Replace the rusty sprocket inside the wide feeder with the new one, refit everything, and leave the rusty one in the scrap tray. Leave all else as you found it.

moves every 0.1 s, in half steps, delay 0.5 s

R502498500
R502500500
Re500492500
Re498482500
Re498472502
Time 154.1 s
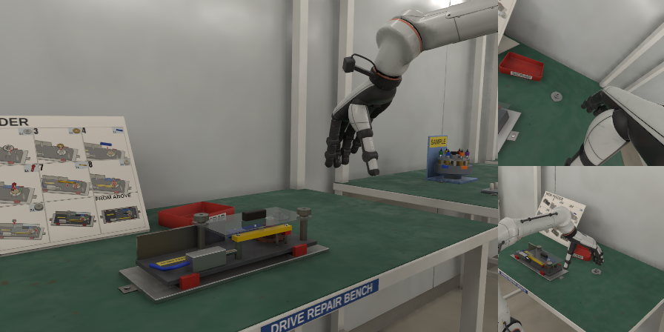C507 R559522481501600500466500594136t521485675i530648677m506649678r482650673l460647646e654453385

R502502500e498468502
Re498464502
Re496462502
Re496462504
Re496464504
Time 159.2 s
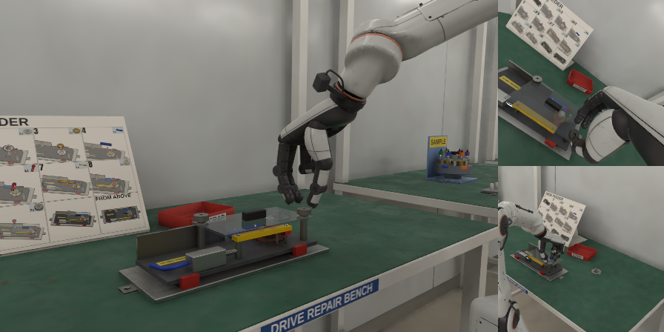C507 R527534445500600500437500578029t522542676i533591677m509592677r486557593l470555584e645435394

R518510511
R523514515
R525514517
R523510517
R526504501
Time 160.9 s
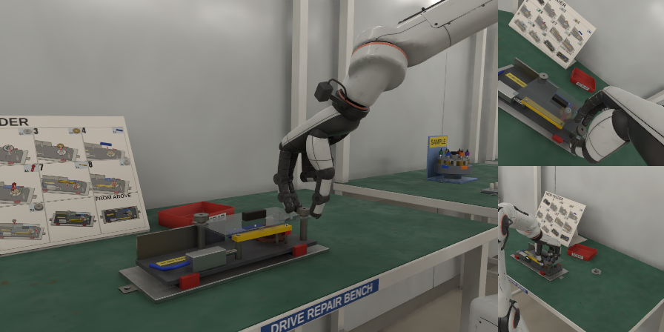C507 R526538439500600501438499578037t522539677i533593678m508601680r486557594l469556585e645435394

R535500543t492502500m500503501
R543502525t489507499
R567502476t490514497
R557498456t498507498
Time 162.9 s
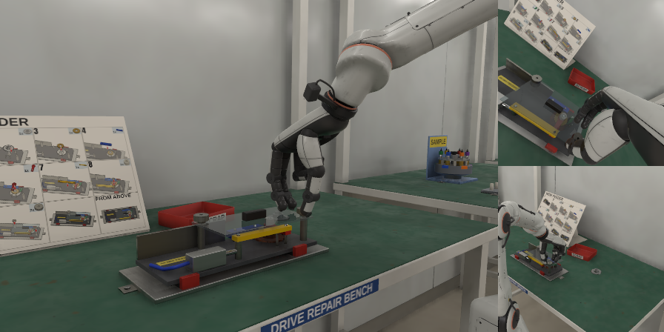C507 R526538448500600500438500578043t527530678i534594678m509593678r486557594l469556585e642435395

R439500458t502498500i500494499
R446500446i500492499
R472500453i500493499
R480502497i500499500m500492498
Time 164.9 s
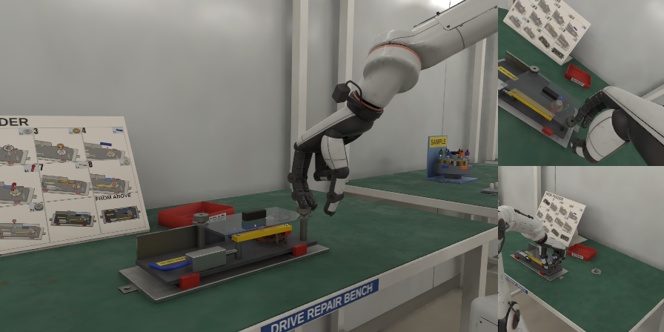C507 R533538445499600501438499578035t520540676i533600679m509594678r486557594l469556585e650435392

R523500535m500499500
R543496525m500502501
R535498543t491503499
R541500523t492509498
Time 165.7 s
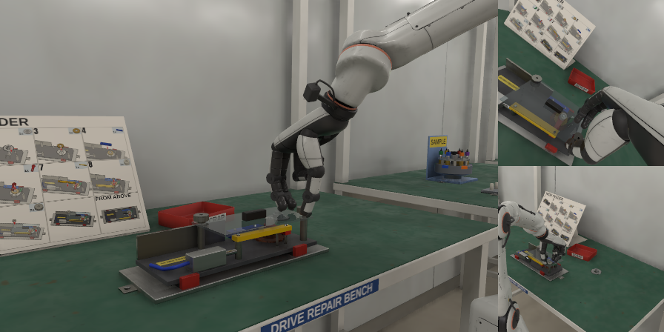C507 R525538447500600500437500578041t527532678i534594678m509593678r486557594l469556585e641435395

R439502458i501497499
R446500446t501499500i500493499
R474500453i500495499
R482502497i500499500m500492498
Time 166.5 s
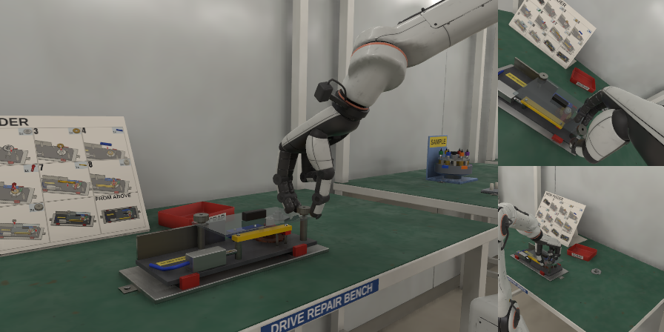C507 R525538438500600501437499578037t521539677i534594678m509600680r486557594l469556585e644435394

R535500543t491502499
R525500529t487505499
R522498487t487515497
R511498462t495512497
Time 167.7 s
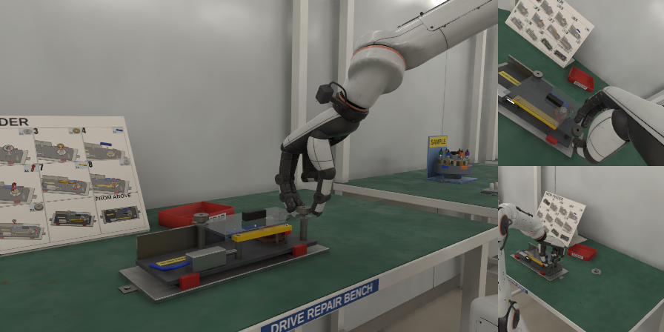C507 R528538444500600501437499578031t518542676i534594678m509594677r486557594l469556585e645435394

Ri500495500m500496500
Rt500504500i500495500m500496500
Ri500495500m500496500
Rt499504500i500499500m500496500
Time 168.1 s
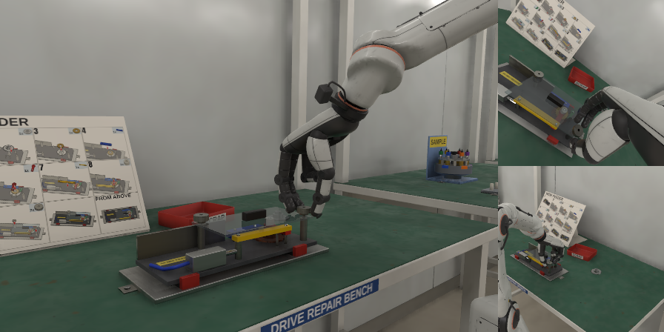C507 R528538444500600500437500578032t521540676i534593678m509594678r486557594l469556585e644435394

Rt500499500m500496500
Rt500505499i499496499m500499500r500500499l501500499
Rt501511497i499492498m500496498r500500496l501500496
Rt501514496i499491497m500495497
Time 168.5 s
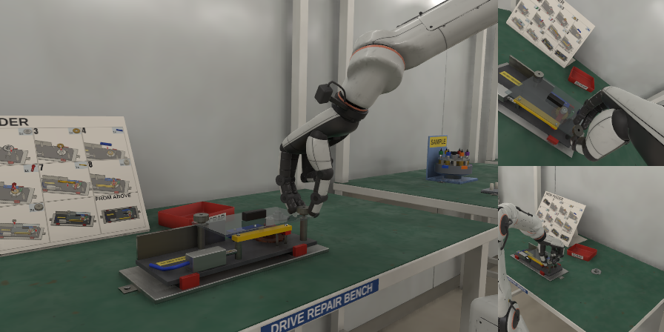C507 R528538444500600500437500578022t522545677i534588679m509588678r486557594l469556585e644435394

R502498500t501514496m500494497r500500496l501501496
R502496500i498492498r500500496l501501496
R502494500r500500496
R502490500r500501496l501501497
R502484500t501515496i498490497m500494498r500501496l500501497
R502478500t501516495i498489497m499492497r500501496l500501497
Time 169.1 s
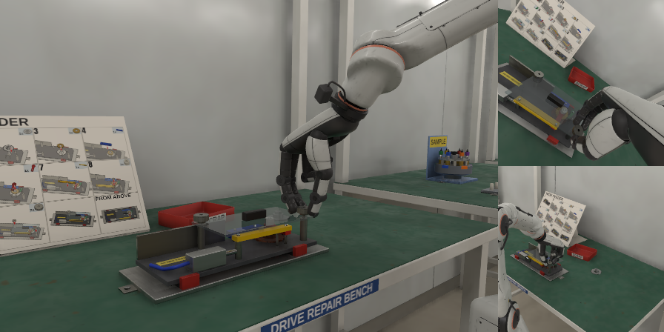C507 R528538444500600500437500578019t522546676i534586678m509587677r486557590l470556581e644435394

R502466504t501518494i498488496r500501496l500501497
R506464512500496500500l500501497
R515468532500488500500r499502498
R528480555500478500500r499502498l500501498
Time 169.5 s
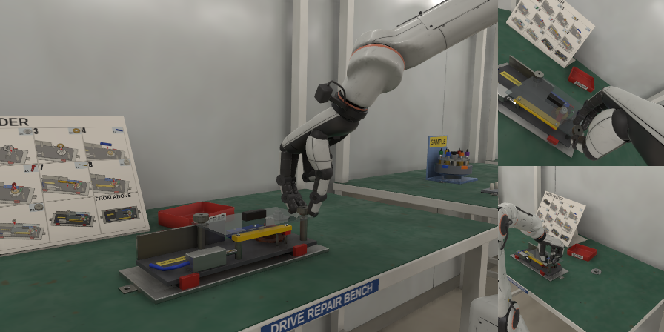C507 R528538444500600500437500578019t522547676i534587679m509587678r486557585l470557577e645435394

R534494569498474500500
R532498567500474500500
R530498565502476500500
R530498563500476500500
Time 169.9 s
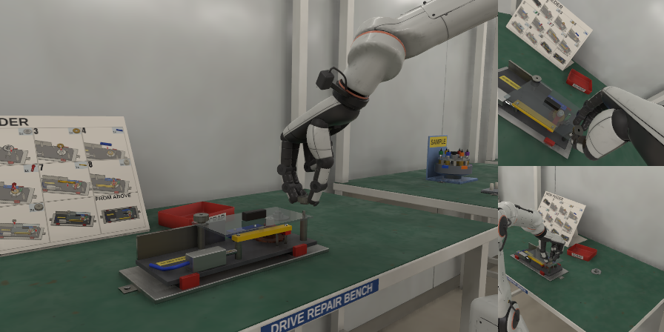C507 R528531446500600500435499576018t521547676i534586678m508586678r486558581l469559573e648435393

R530498563500476502500
R530498563502476502500
R532498565502476500500
R532498571502474500500
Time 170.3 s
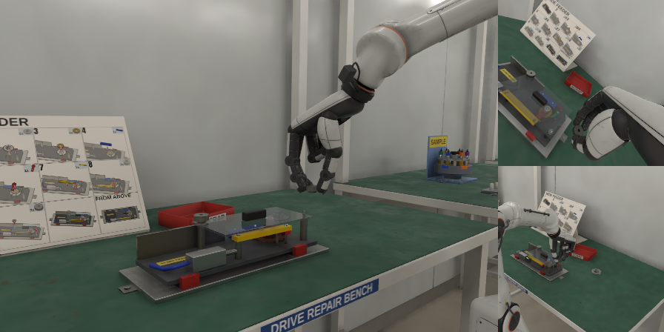C507 R535530460500600500422500562018t521547676i534586678m508586678r486560580l469559572e648435391

R534502575500470500500t503518495m500492497r500501499
R536520575500470500500
R534538569502474500500
R524558549502482500500
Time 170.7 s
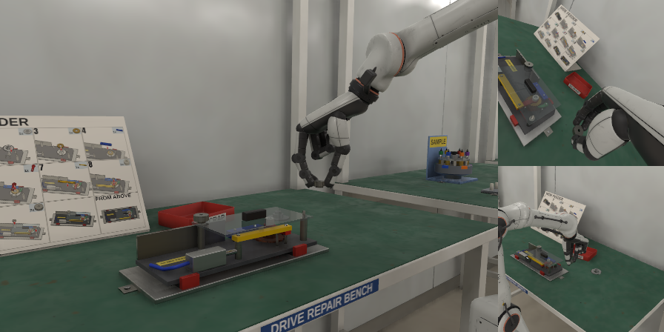C507 R541530474500600500412500547018t521547676i534586678m508586678r486560580l469559572e643435395

R513572526500490500500
R506574510
R504562500
R504546496
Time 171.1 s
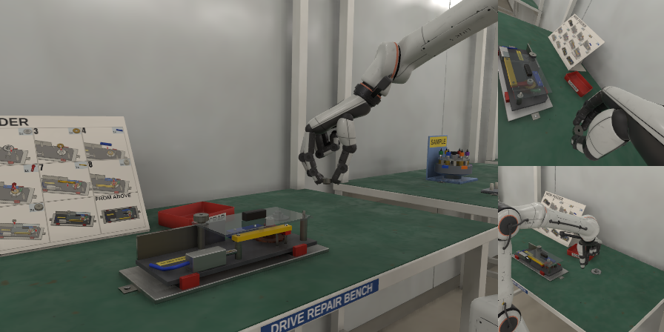C507 R549533490500600500404500526018t521547676i534586678m508586677r486561579l469559572e635436406

R502528498
R502512498
hold
hold
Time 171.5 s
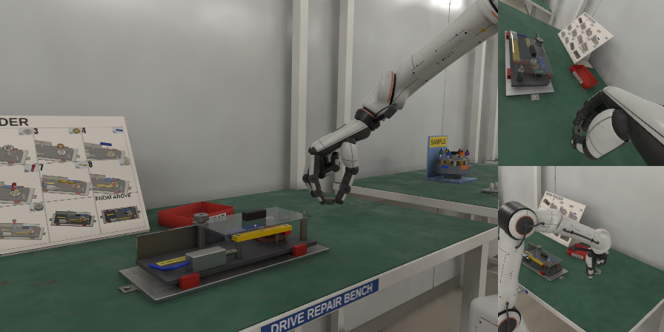C507 R551548496500600499402500520018t521547676i534586678m508586677r486561579l469559572e631438415

hold
hold
hold
R500498498
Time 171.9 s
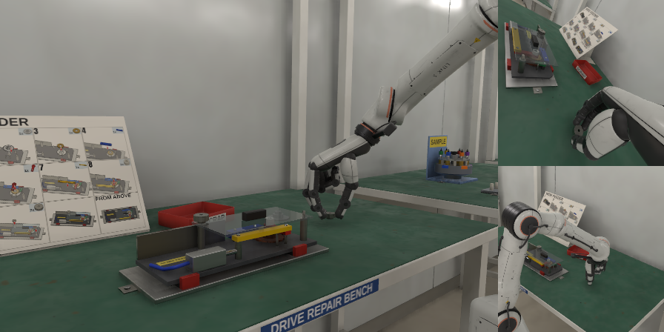C507 R551554495500600499402500520018t521546676i534586678m508586677r486561579l469559572e630438416

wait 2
R502498498
R502506498
R502516498
R502518500
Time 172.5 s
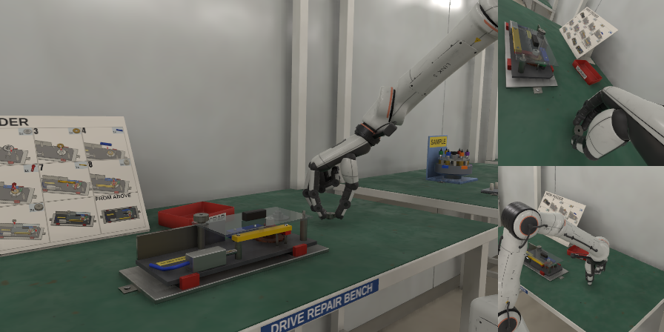C507 R551553495500600500402500520018t521546676i534586678m508586677r486561579l469559572e630438416

R502512500
hold
R502500498
hold
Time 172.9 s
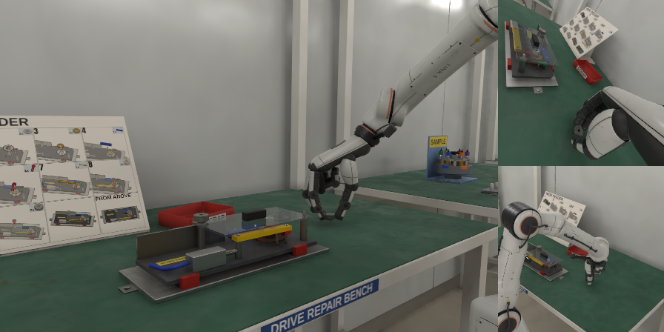C507 R551555495500600500402500520018t521546676i534586678m508586677r486561579l469559572e630439417

hold
Rt502509498i499495499m500496499
Rt501500500i500499500m500499500
Rt500499500i500501500m500501500
Rt500499500i500502500m500502500
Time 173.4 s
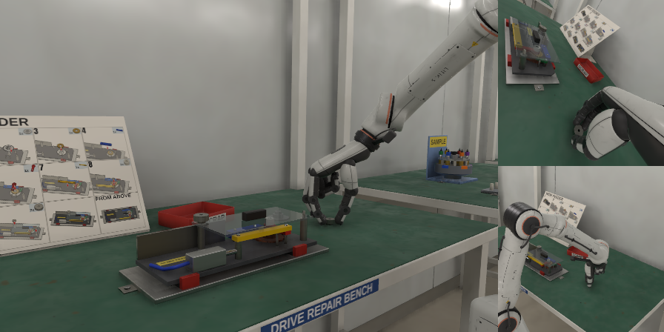C507 R551557495500600500402500520018t521547676i534586678m508586677r486561579l469559572e629439418

Rt500498500i500502500m500503500
Rt500497500i500503500m500503500
Rt500493500i500508500m500506500r500500504l501498505
Rt500493500i499508499r500498505l500498504
Rt500493500i499507499r500497510l501497508
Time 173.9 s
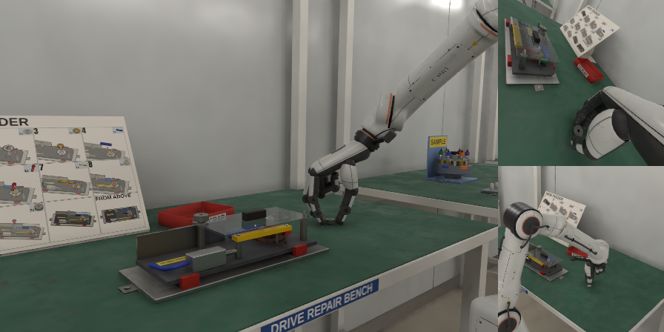C507 R551557495500600500402500520022t521545677i534587679m508588678r486561579l469559572e629439418

Rt500495500r500499505l500499505
R502494500i500499500r500499503
R502484500t500499501i501501501r500499506l501499505
R502470500t501507499i500499500m500497499r500499505l501499504
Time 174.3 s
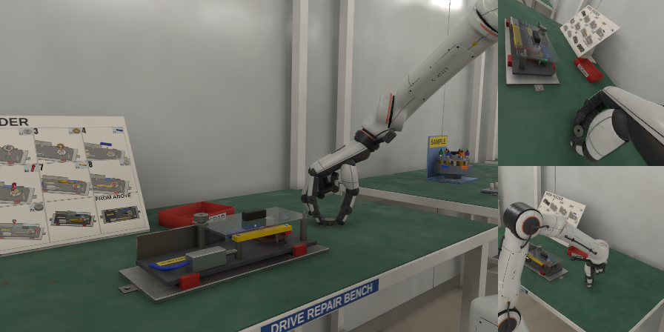C507 R551557495500600500402500520030t521541676i534592678m508592678r486560581l469558574e629439418

R502460500t501515497i500497499m500494498r500501500l501500499
R502454500t500502500i500499500m501499500r500500501l500500501
R502454498t500504500i500497500m500499500r500500499l501500499
R500452498t499493502i500500501m500504501r500500503l500500502
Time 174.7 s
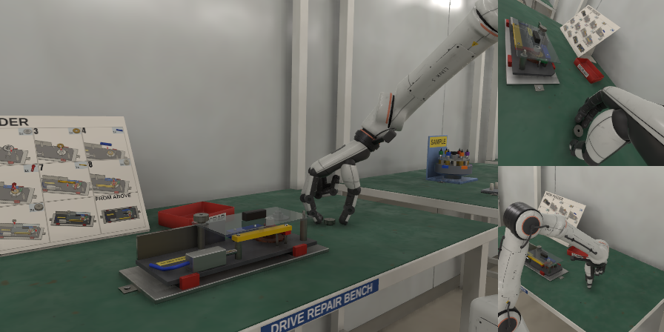C507 R551556495500600500402500520039t521535676i533596678m508594678r486557589l469556581e630439417

R498450498t500496501r500500502l501500501
R490442488500502500500l500500502
R475432473500506500500
R457440457500512500500
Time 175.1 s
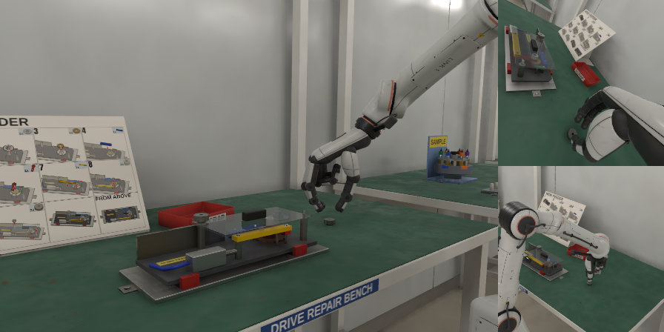C507 R551547495500600500402500520029t521543676i534595678m509592677r486557592l470555583e632437413

R438464442500518500500
R430486432500520500500
R426496430500520500500
R426496428500522502500
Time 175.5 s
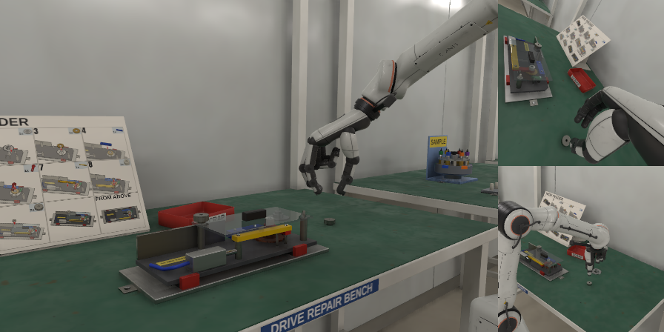C507 R549536493500600500402500521034t521539677i533595678m509594678r486557594l470555585e634436410

R426498428500522502500
R428498430500520502500
R426500430500520502500
R426498430500522502500
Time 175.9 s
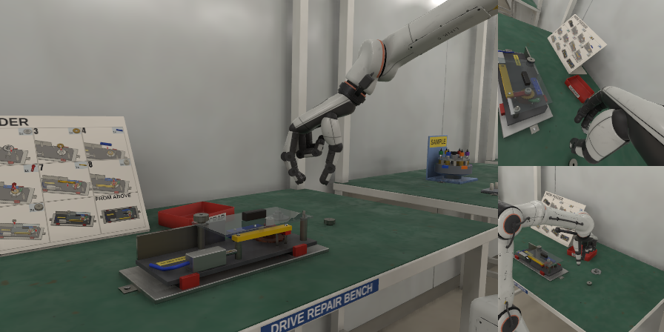C507 R533530479501600500407501536034t521539677i533595678m509594678r486557594l470555585e636435402

R426498428500522502500
R428498430500520502500
R428498430498520502500
R428498432498522502500
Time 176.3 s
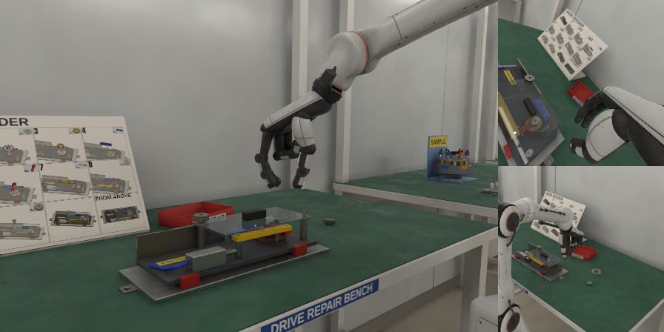C507 R516530464501600500414500551034t521539677i533595678m509594678r486557594l470555585e632435401

R428500432500520502500
R428500432500520500500
R434500438500518500500
R453504456500512502500
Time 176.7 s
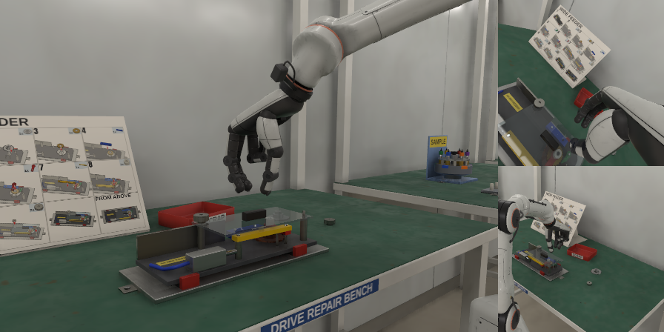C507 R501529450501600500422500563034t521539677i533595678m509594678r486557594l470555585e626437401

R473510473500506502500
R490510488
hold
hold
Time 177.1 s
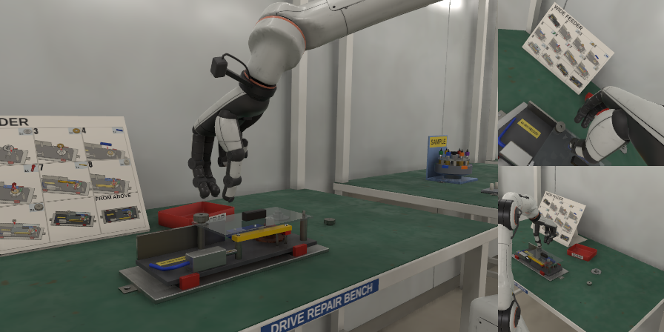C507 R483530434501600500435500576034t521539677i533595678m509594678r486557594l470555585e608442399

hold
R502498500500502500500
R502500502
R506506508
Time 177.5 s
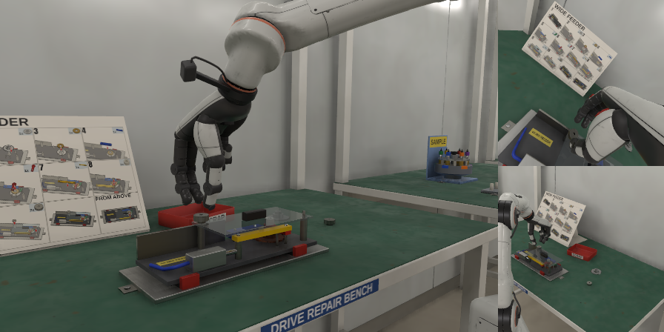C507 R479532430500600501437500578034t521539677i533595678m509594678r486557594l470555585e604444398

R511512516
R517520519
R523524519
R525520519
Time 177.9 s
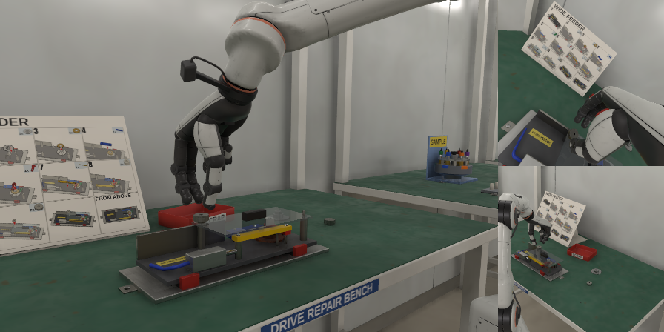C507 R479532430500600501438500578034t521539677i533595678m509594678r486557594l470555585e604444398

R522512511
R528506489
R531500471
R509496476
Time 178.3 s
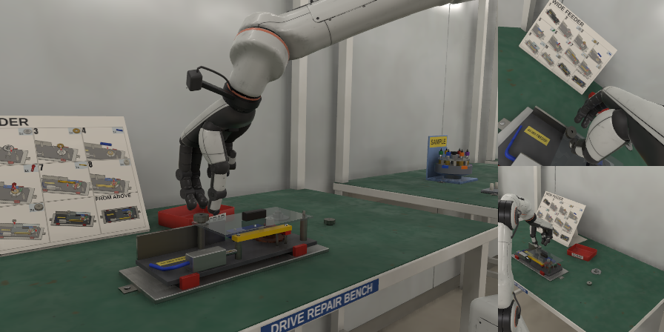C507 R481535434500600500438500578034t521539677i533595678m509594678r486557594l470555585e605443399

R480498489i500498499
R451500474i501495499
R436498450i501495499
R456500445i501492499
